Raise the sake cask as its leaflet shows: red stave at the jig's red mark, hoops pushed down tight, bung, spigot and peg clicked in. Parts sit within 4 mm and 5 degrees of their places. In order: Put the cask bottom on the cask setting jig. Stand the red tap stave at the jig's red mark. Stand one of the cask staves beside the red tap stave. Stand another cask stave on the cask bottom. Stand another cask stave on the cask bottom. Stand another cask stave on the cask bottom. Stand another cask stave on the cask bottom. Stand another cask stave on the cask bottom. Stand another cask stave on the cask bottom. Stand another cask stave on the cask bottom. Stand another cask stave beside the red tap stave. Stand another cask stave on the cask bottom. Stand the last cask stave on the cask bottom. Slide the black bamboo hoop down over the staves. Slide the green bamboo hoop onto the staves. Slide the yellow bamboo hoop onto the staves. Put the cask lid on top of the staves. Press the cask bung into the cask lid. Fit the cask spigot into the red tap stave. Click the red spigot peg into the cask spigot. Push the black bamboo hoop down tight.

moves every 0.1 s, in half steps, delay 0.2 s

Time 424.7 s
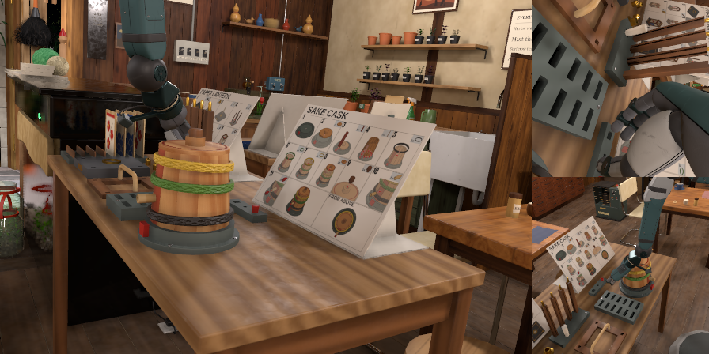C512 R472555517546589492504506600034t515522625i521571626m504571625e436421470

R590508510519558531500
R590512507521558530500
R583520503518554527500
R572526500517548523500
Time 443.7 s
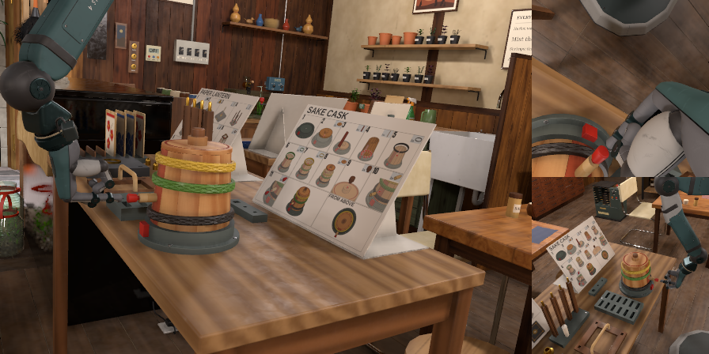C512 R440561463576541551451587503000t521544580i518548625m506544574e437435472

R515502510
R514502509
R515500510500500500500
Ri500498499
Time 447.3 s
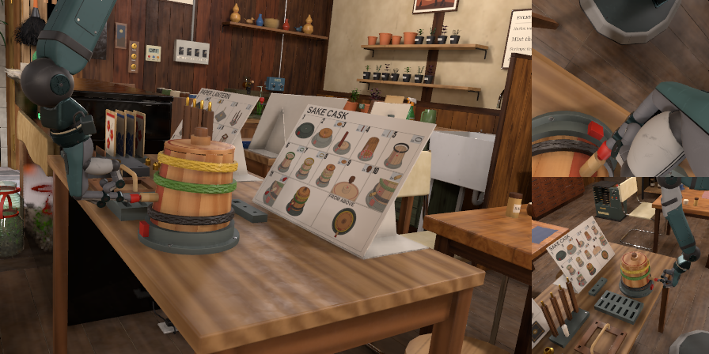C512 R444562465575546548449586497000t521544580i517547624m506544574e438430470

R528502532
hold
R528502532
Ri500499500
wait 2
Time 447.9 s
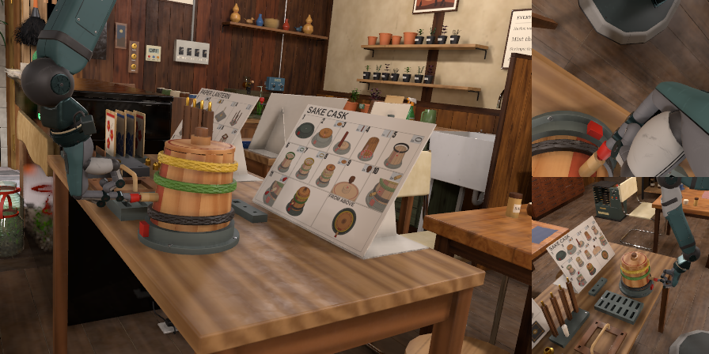C512 R444562466574546548449586497000t521544580i517546624m506544574e438430470

R529506530
R528508532
R528508532
R529508530
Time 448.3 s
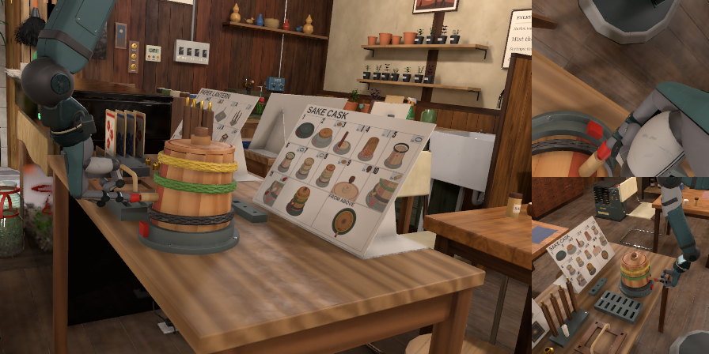C512 R444562466574546548449586497000t521544580i517547624m506544574e438430470

R528508532506500497500
Ri500501500
R529504533
R529502533i500501500
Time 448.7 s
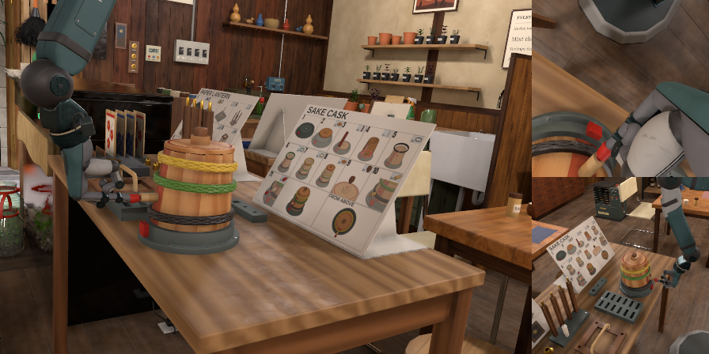C512 R443562466574546549449586498000t521544580i518546624m506544574e438430470

R528500532i499500500
R528500532504500496500
R529500530i500501500
R529500527i499502500
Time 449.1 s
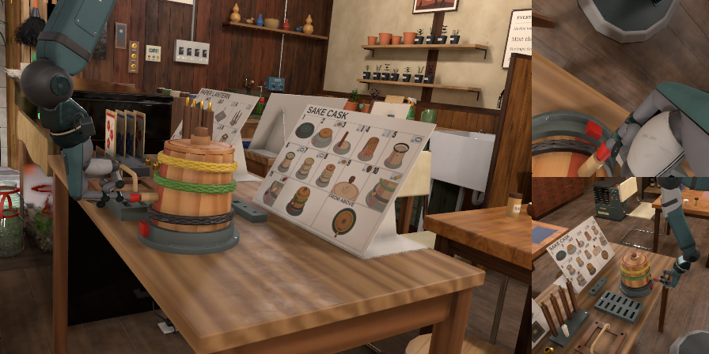C512 R443562466575546548449586498000t521544580i518546624m506544574e438430470

R529502527
R529504527
R531506526
R531508526
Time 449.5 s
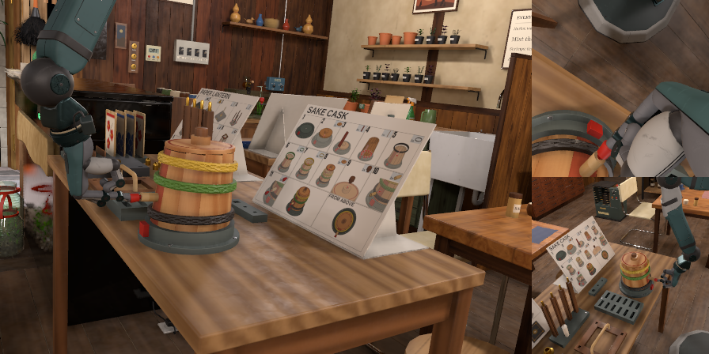C512 R444562466575546548449586498000t521544580i517547624m506544574e438430470

R529508527i499502500
R529510527
R528508529i499502500
R529508530
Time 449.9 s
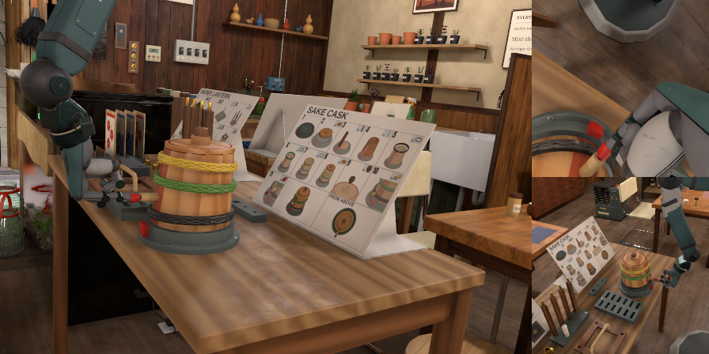C512 R444562466575545549449586498000t521544580i517546624m506544574e438430470

R529504530i499503500
R529502530i499506501
R529502530i499504501
Ri499505501
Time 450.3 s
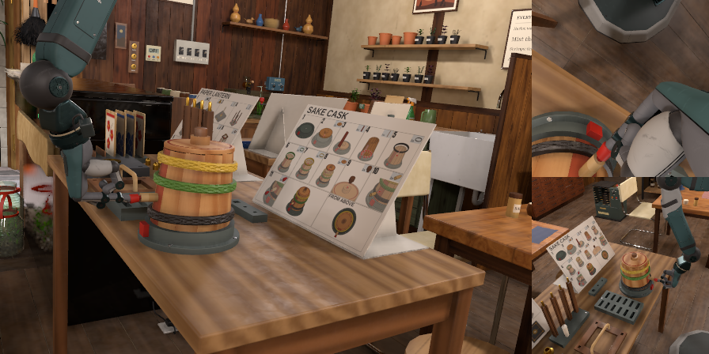C512 R444562466575545549449586498000t521544580i518546624m506544574e438431470

Ri499505501
Ri499506501
R528504529i499507501
R521502522
R514502514i498508501
R507500507i498508502
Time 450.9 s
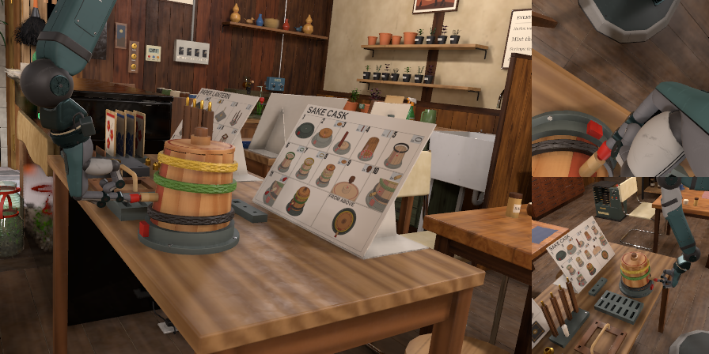C512 R444562466575545549449586498000t521544580i517547624m506544574e438430470

R500498500i498509502
R492500494506500497500i498509502
R483502488510502496500
R483502488517504492500i499504500
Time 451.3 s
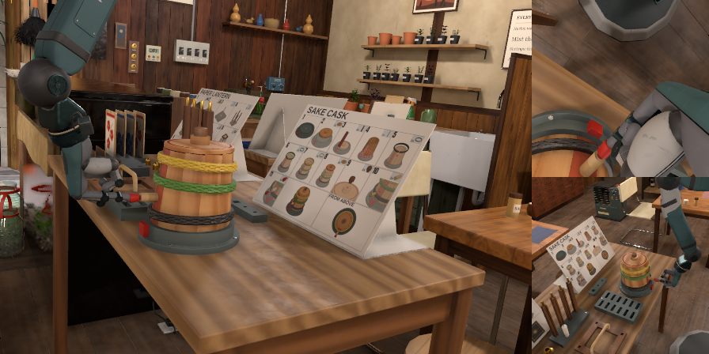C512 R443561465575544549450586499000t521544580i517550625m506544574e438431470

R487504490523504489500i500497499
R492506491524504488500i501496499
R493506493526504486500i500497499
R493506493526504486500
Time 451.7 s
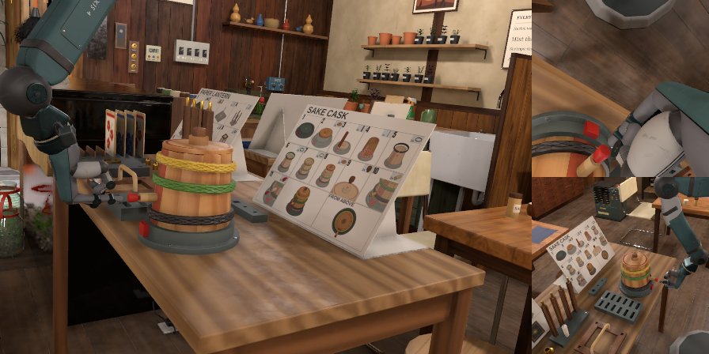C512 R441561463578534552455588511000t521544580i517551625m506544574e437440472

R492506494527504488500
R493506496523502489500
R494504494517502492500
R496502496511502495500
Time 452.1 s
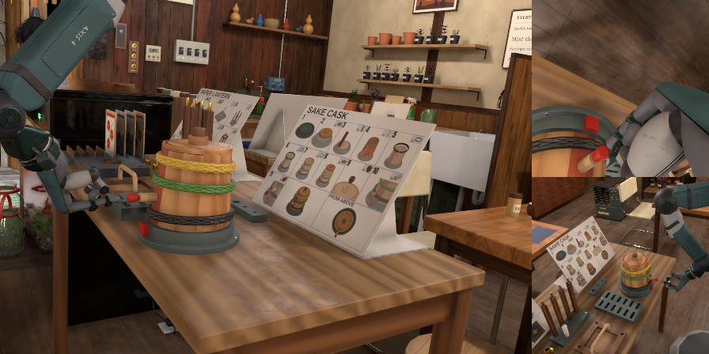C512 R439562462583516554464589529000t521544580i517548624m506544574e436455471

R499502499
hold
hold
hold
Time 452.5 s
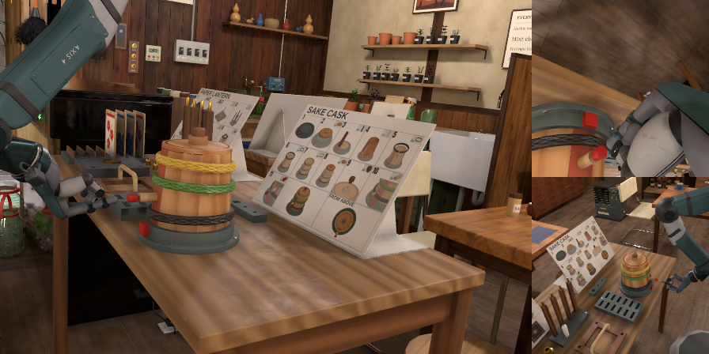C512 R439562461584508554468587537000t521544580i517548624m506544574e435462470

Rt500500507i499509502m500500504
Rt498493527i499522504m499504521
Rt496470542i501542503m498527543
Rt495447535i502546499m498552545
Ri504532497m499552528
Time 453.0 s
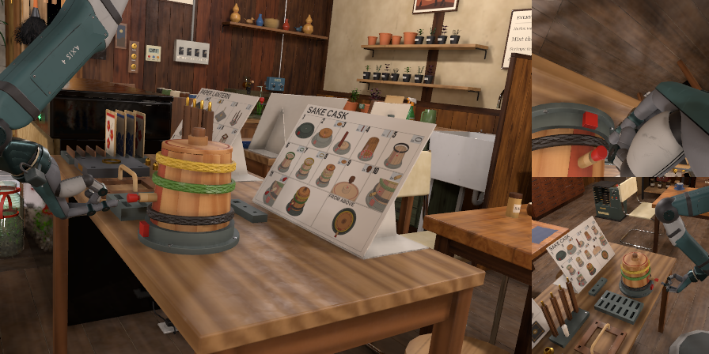C512 R439562462584508554468587537000t520542597i516562628m506544588e435462470

Rt498470501i504519496m500534508
Rt499488498m500517500
Rm500509500
Rm500506499
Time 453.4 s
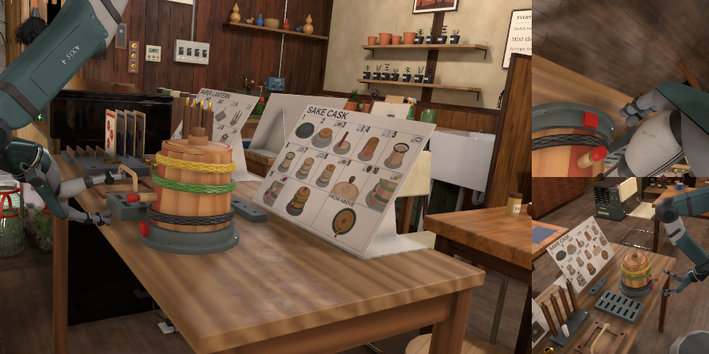C512 R439562462584508554468587537095t515491624i520603625m504599626e435462470

Rt500505501i500495500m500494499
Rt500516502i500488501m500489500
Rt500516501m500488500
Rt500512500i500493499m500488500
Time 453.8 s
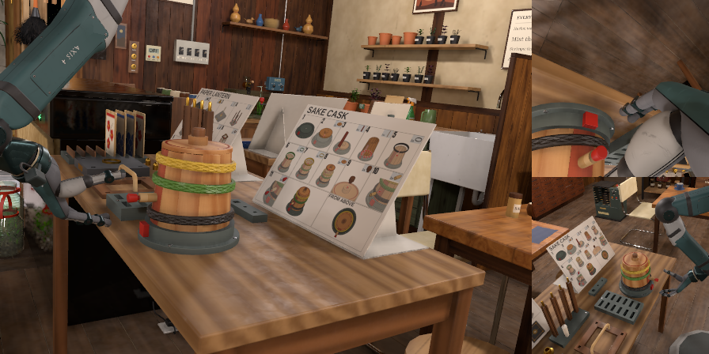C512 R439562462584508554468587537095t515491624i521601626m504601625e435462470

Rt500509500i500493499m500488500
Rt500512500i500490500m500488500
Rt500512500i500489500m500488500
Rt500510500i500489500m500488500
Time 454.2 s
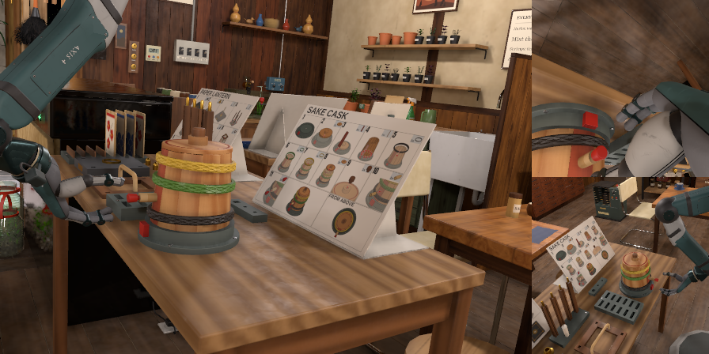C512 R439562462584508554468587537061t515510625i521586626m504584625e435462470

Rt500509500i500489500m500495500
Rt500502500i500495500m500495500
Rt500503500i500495500m500497500
Rt500502499i500497499
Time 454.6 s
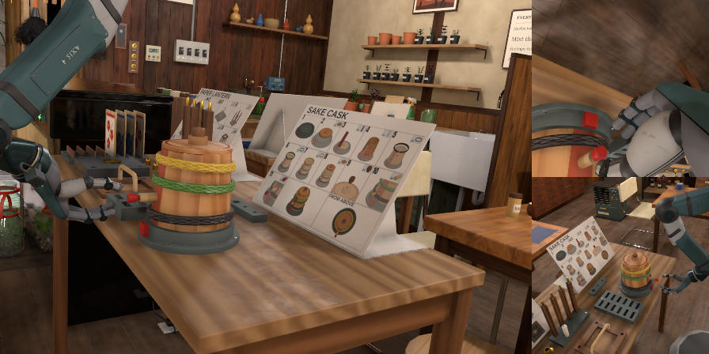C512 R439562462584508554468587537039t515520625i521574626m504574625e435462470

Rt501507499i500494499m500497500
Rt500502500i500498500m500499500
Rt500505499i500496499m500498499
Rt500498500i500502500m500501500
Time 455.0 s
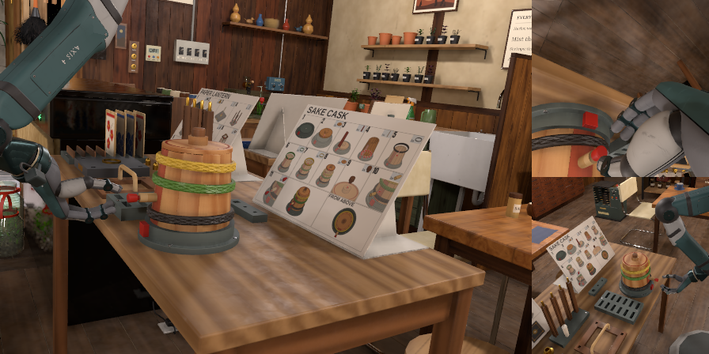C512 R439562462584508554468587537031t515524624i521569625m504571625e435462470

Rm500501500
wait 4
R504500504499500499500
R511500509
R515500510497500497500
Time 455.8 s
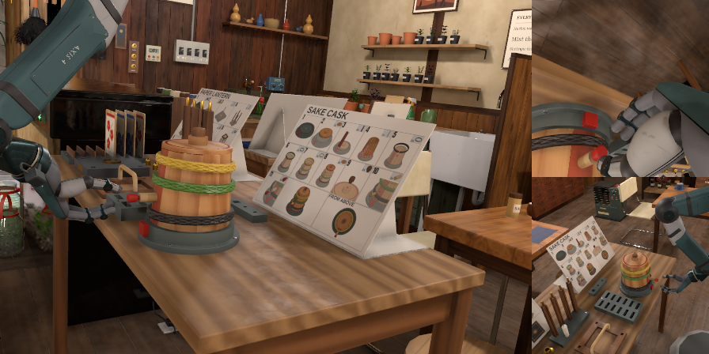C512 R439562462584508554468587537033t515523624i521571625m504571625e435462470

R515502510497500497500
R514502509497500497500
R514500509497500497500
R514500509497500497500
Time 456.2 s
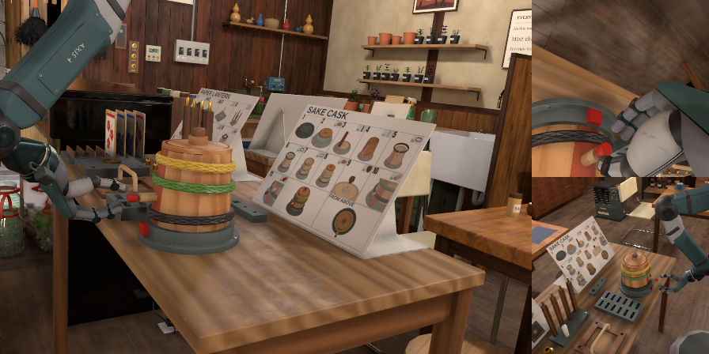C512 R441563464584507554469588536033t515523624i521571625m504571625e436460470

R514500509497500497500
hold
hold
R500500500
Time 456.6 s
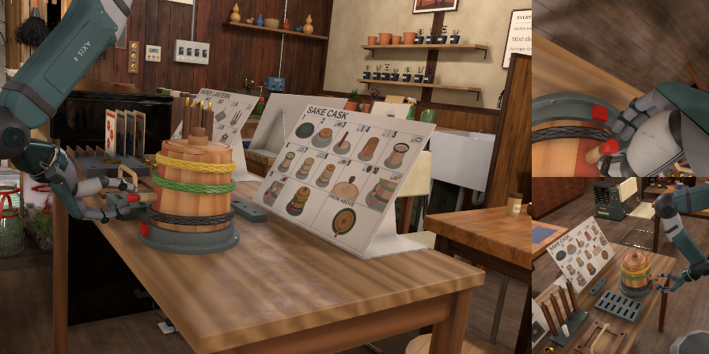C512 R445563466584507554471590534033t515523624i521571625m504571625e438458469

hold
Rt500504500i500496500m500495500
hold
Rm500495500
Rt500503500i500496500m500495500
